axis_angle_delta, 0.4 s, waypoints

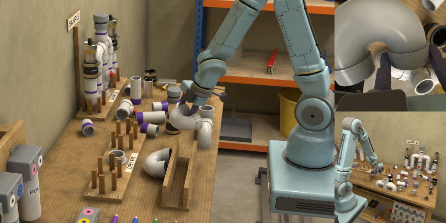R 449 -47 126, 32 -6 -95, 60 -76 25, 49. Base. Camera 320 1596 903, 11 -90 -42, -99 -14 3

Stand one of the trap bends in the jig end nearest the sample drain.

position: 1.2 0.2 0.7; rotation: -0.18 -0.15 0.97 17.5; gripper: 3.5
